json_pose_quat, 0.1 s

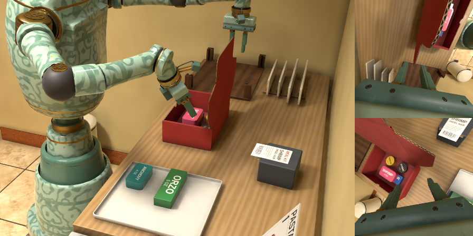R 535 -168 185, 32 40 -86, 61 -78 -13, 69. L 630 189 265, 0 -1 -100, -100 6 0, 32. Base. Camera 830 -1368 832, -23 84 -49, 96 27 2
{"right": {"position": [0.535, -0.168, 0.185], "rotation": [0.146, -0.916, -0.300, -0.223], "gripper": 0.069}, "left": {"position": [0.630, 0.189, 0.265], "rotation": [0.005, 0.685, -0.728, 0.003], "gripper": 0.032}, "base": [0.000, 0.000, 0.000]}

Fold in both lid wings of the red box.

{"right": {"position": [0.533, -0.191, 0.193], "rotation": [0.179, -0.879, -0.369, -0.245]}, "left": {"position": [0.630, 0.190, 0.264], "rotation": [0.001, 0.686, -0.728, 0.002]}}
